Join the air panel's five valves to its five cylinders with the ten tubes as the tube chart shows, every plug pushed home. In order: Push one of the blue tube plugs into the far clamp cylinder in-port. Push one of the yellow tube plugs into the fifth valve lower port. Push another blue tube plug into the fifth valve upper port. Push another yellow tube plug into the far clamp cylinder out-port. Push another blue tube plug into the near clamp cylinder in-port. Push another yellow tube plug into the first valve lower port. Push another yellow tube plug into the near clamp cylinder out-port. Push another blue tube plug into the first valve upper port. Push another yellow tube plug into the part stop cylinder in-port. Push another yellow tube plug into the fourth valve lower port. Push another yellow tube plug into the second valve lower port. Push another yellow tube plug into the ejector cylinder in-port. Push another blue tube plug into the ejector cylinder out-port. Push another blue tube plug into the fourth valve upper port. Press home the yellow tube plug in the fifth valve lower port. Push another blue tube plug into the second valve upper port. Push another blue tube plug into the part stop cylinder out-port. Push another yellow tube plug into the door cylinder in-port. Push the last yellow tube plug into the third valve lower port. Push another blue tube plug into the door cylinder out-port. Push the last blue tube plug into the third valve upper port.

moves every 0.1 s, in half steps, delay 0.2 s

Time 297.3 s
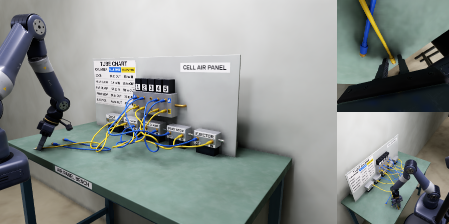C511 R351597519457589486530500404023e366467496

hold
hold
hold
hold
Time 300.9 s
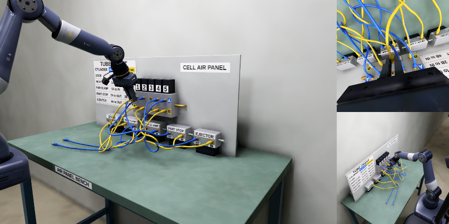C511 R462543531527589536421500561011e382455464

R526546519
R516538518
R510528515
R505518510
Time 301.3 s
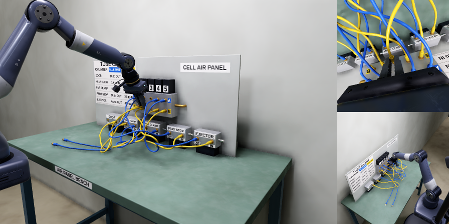C511 R471552535528589536421500562011e392462469

R502506504
hold
hold
hold
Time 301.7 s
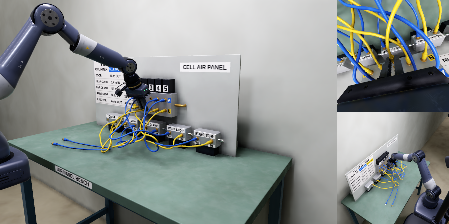C511 R472556537528589536421500562011e395464472

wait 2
R502500502502500498500
R507500507
R509498511504498498500
R512498515504496498500
R514498515
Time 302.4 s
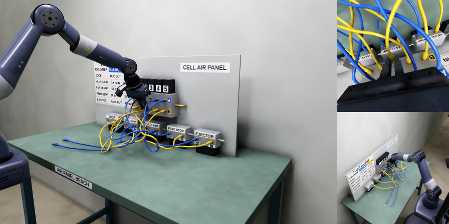C511 R473556538529588537421500562011e395465472

R512498515
R510498515
R512500517
R514500517502500498500
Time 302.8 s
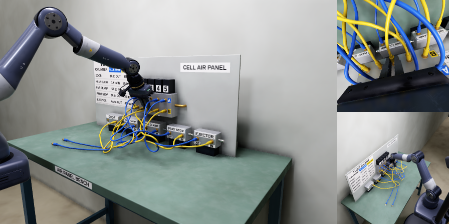C511 R476556541529588538420500560011e397467474

R514500517
hold
hold
hold
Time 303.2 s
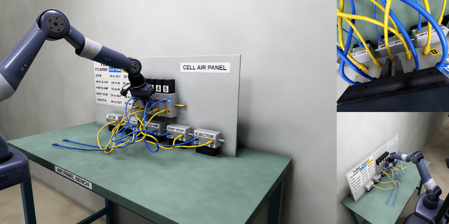C511 R477556542528588538420500561011e398469475

hold
R502500502
R497498494
R495498492
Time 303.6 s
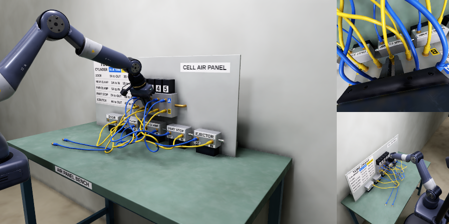C511 R477556543528588538420500561011e399469475

hold
hold
hold
R498498496500500500517
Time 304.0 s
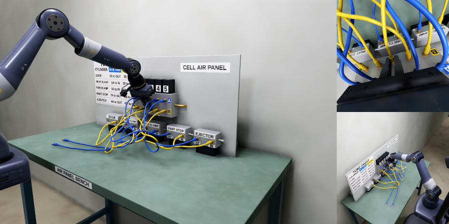C511 R477556543530587539420500560011e398468474

hold
R497488494
R493478491
R488464485
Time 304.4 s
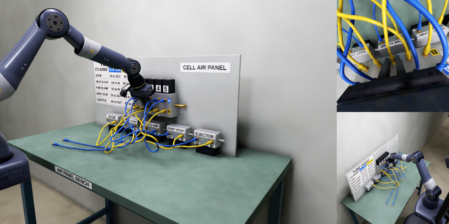C511 R477556542530587539420500560022e398467474

R486458479
R488460481
R491472487
R493486493
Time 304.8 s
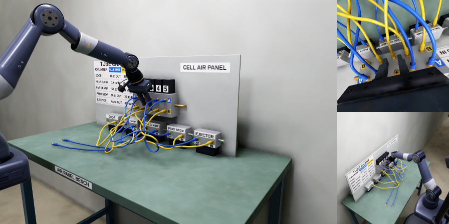C511 R475549540530587539420500560028e394464471

hold
hold
hold
R498492496
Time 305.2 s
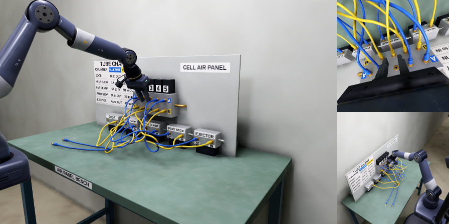C511 R474546538530587539420500560028e392462470

R493482493
R487468487500498500500
R478460484500494500500
R462458488500486500500
R445464494500476502500
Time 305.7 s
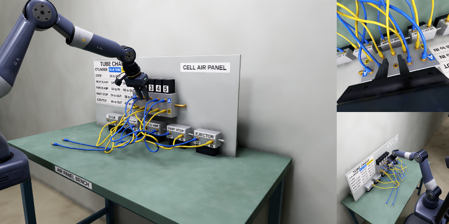C511 R472542537529587539420500560028e390460468

R426480504498462502500
R411498514498452500500
R403514516500446500500
R401522517500444502500
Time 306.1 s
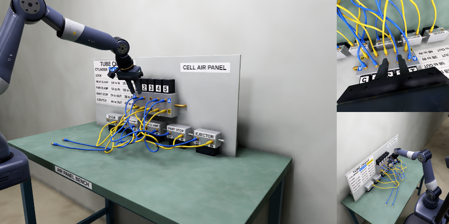C511 R461535536522588543410500545028e384455464

R399530517498444502500
R399534515500444500500
R399536515500444500500
R399540515498442500500
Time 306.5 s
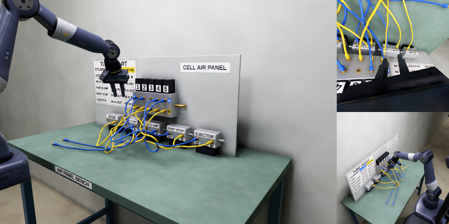C511 R440540540502588547400500505028e379453463

R401542513498442502500
R399544513500442502500
R401546513500444500500
R403548511500444500500
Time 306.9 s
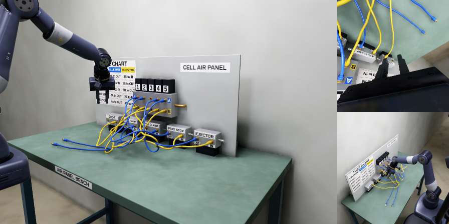C511 R418549544483589543407500463028e377453467

R403550511500446500500
R403552511500448500500
R403560511498456500500
R405566512500466500500
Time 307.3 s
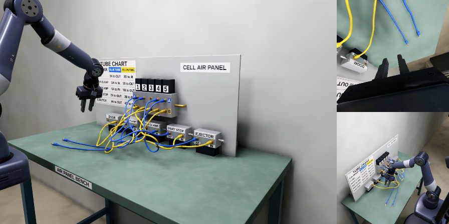C511 R396559547467589532431500428028e375456474

R419570511500480500500
R430574508500490500500
R449570508
R468558503
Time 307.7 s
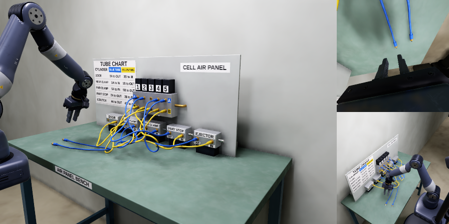C511 R376574550460589522452500412028e372461485

R486542500
R496526498
hold
hold
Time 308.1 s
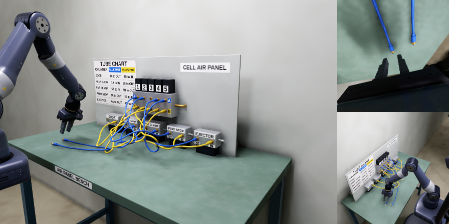C511 R368587551460589521453500412028e372466493

R502498498
hold
hold
hold
R498508496
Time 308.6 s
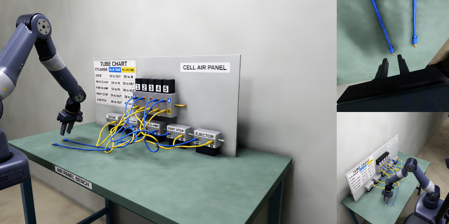C511 R368589551460589521453500412028e372467494

R498520496
R498532496500502500500
R500536496
R500532496
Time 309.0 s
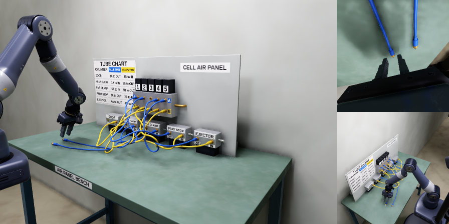C511 R368592551460589521453500412028e373468495

R500520498
R500508498
R500504498
hold
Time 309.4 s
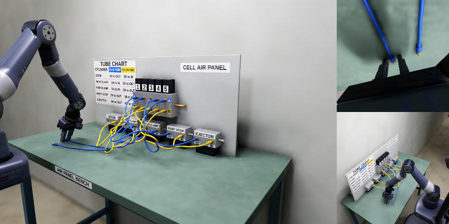C511 R368597551460589522452500412028e374472499

hold
R500504498500502500472
hold
hold
hold
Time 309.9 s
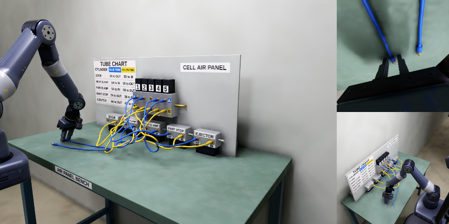C511 R368597551460589523451501413023e374472499

hold
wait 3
R498494498
R498480498
R502460502500504500500
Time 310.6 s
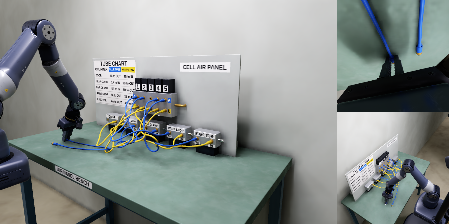C511 R368597551460589523451501413012e374472499

R507448505500510500500
R513446513500522500500
R520454520500536500500
R527468527500548500500
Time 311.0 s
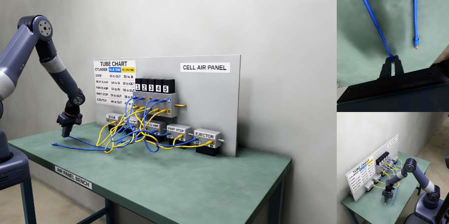C511 R368590552461589524448500414012e372467494

R532478533500556500500
R536482536500558500500
R536484534500558500500
R536484532500560498500
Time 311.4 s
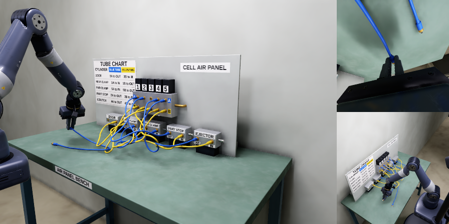C511 R374583558471589535422500437012e370463490

R536484532500562498500
R536484532502562500500
R538484532502560500500
R535484528500560500500
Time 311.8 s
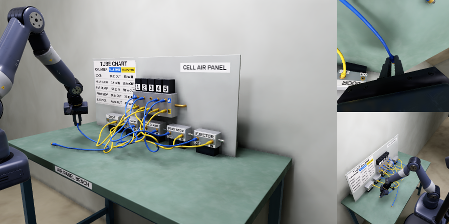C511 R382580565489589544403500476012e368462489

R535484526500558500500
R537484528500558500500
R537484530500560500500
R542486534500552498500
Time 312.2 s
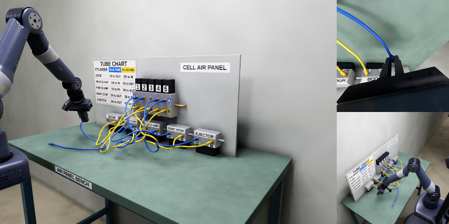C511 R389576572509589545402500520012e366462490

R544488537500544498500
R544502539500530500500
R539516540500516500500
R532530535500508500500
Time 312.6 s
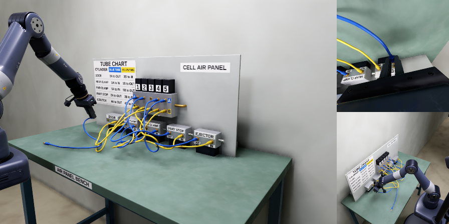C511 R398574580525589538417500555012e365466496

R521534524
R514528515
R509516507
R504506504
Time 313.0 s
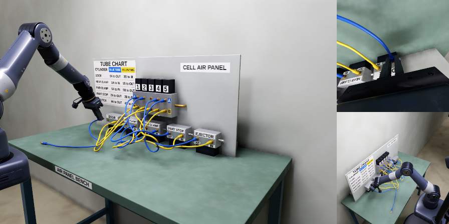C511 R405580588528589535422500562012e369475503

hold
hold
hold
hold
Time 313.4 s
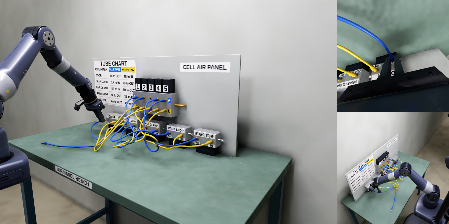C511 R406582589528589535421500562012e370477505

R504498500502500500500
R507498505
R511500509504498498500
R513500513
R514498515504498498500
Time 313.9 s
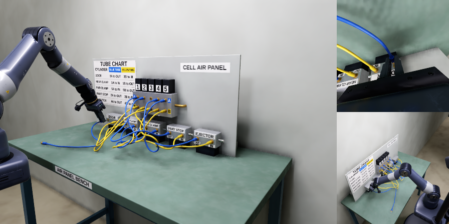C511 R407582590528589536421500562012e370477505

R512496515
R511496513
R514496515
R514496515502500500500
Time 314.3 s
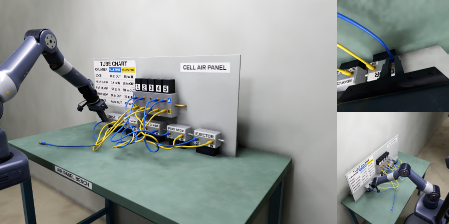C511 R410582593529588538420500561012e371479507

R514496517
hold
hold
hold
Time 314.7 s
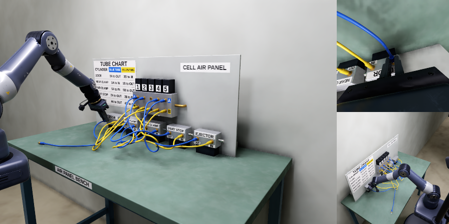C511 R411582594528589537421500561012e372481508

hold
R504498502
R497498494
R497498492
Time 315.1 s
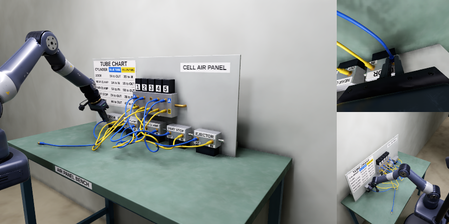C511 R411582594528589537421500561012e372481508

hold
hold
R500498496498500500516
hold
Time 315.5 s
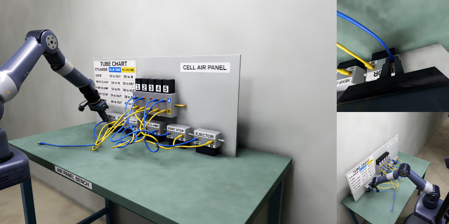C511 R411582594529587539420500561012e372480507

R497488494
R493476489
R488464483
R488458479
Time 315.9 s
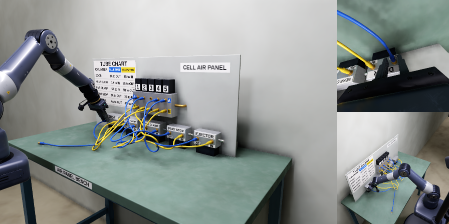C511 R410581594529588538420500560028e371479507

R490460483
R493470487
R495484490
hold
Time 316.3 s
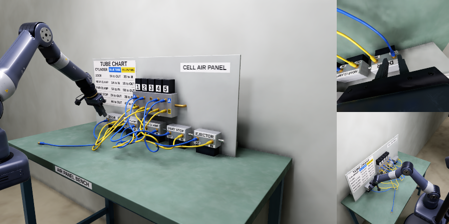C511 R408573590529588538420500560028e369473502

hold
hold
R497490494
R495482490
R490468485502498500500
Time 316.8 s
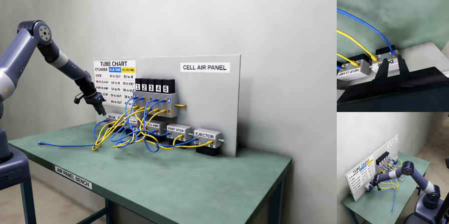C511 R407572590529588538420500560028e369472501

R484458480502494500500
R473456473500486500500
R464460468498474500500
R458470462500462500500
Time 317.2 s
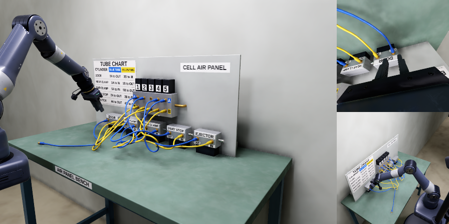C511 R404565586528588540418500558028e367468496

R452484461500452502500
R447496459498446502500
R447502459498442500500
R447506457500442500500
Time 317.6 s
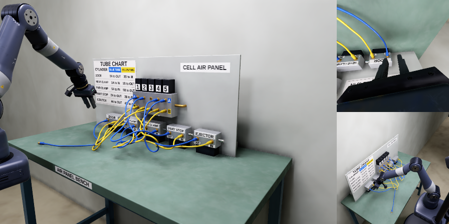C511 R394560579514588546405500530028e364460487

R445510458500442502500
R445512458500442500500
R445514458498442500500
R445514454498440500500
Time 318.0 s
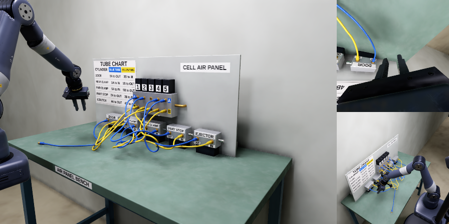C511 R382562570494588547401500488028e364456481

R447516453500442500500
R447518453500442500500
R447518453498442500500
R446520451498442500500
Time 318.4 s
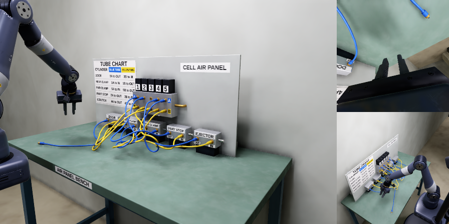C511 R370565561476589540415501447028e363455479

R448522451500444500500
R448526451500448500500
R444534446500450500500
R444544448500462500500
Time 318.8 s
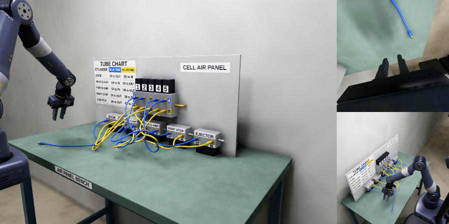C511 R359570551462589526444501417028e363456481

R446554451500476500500
R460558462500488500500
R473556473
R488540485
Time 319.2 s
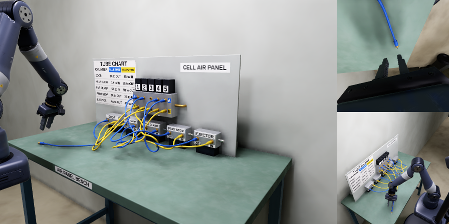C511 R347581541457589516467501406028e360458485

R497524494
R500510498500500500500
hold
hold
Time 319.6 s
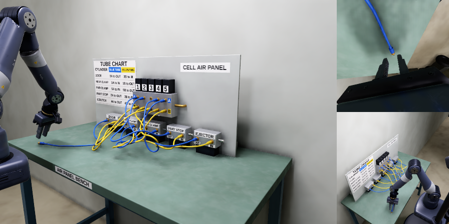C511 R344589538457589515467500405028e360461490

hold
R500508498500496500500
R498520498
R498530496500496502500
R498536496500496502500
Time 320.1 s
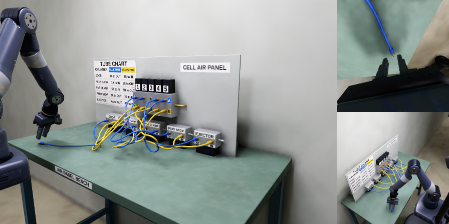C511 R344590538457589514469500405028e360462491

R500530498500496500500
R500520500
hold
R502502498
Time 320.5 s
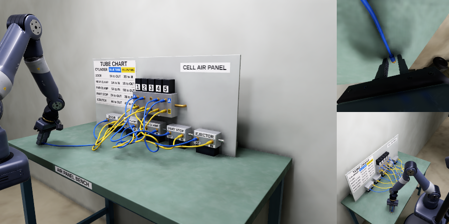C511 R343597538456589513472500404028e362467497

hold
hold
R500502498500500500473
hold
hold
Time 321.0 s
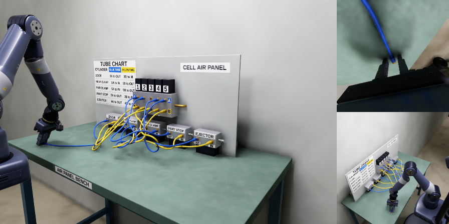C511 R343597538456589513472500404027e362467498

hold
hold
hold
hold
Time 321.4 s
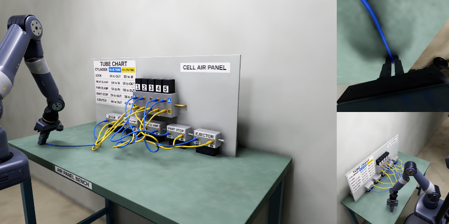C511 R344597538456589513472501404012e362467498

hold
R500492496
R502478496498502500500
R510454499500506500500
R520438498500510500500
R542428497500522500500
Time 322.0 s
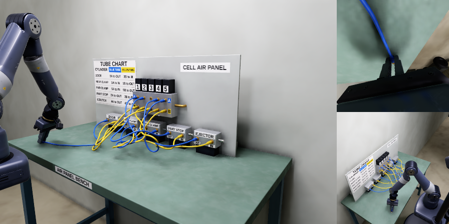C511 R344594538456589513471500404012e361466496

R564424497500534500500
R588428499500546500500
R602436499500554500500
R610444498500558500500
